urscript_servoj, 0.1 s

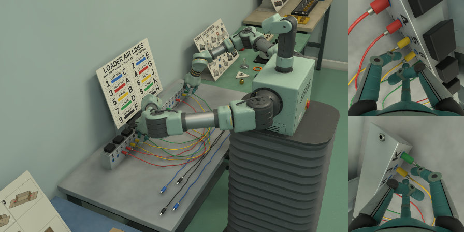R joints 92 45 -114 87 -122 62 33, 625 -305 54, 36 0 -93, -93 -1 -36, 29, tips 0 28 103, 17 10 147, -17 9 147. L joints 85 32 -101 89 -136 77 42, 625 178 52, 37 0 -93, 93 0 37, 29, tips 0 -28 102, 17 -10 146, -17 -10 147. Torso joints 396. Base. Camera -312 1406 1160, 43 -72 -54, -87 -49 -5
servoj([1.6092, 0.7781, -1.9839, 1.5197, -2.1260, 1.0799, 0.5801]) # right
rq_move(202) # right
set_thumb([0.000, 0.028, 0.103]) # right
set_index([0.017, 0.010, 0.147]) # right
set_middle([-0.017, 0.009, 0.147]) # right
servoj([1.4782, 0.5657, -1.7652, 1.5481, -2.3768, 1.3466, 0.7340]) # left
rq_move(203) # left
set_thumb([0.000, -0.028, 0.102]) # left
set_index([0.017, -0.010, 0.146]) # left
set_middle([-0.017, -0.010, 0.147]) # left
set_torso([0.396])
set_base([0.000, 0.000, 0.0000])

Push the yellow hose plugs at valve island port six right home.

servoj([1.6075, 0.7802, -1.9830, 1.5236, -2.1261, 1.0827, 0.5889]) # right
rq_move(204) # right
set_index([0.016, 0.010, 0.147]) # right
set_middle([-0.018, 0.009, 0.146]) # right
servoj([1.4834, 0.5663, -1.7738, 1.5542, -2.3732, 1.3461, 0.7424]) # left
rq_move(204) # left
set_thumb([0.000, -0.028, 0.101]) # left
set_base([0.000, 0.000, -0.0001])
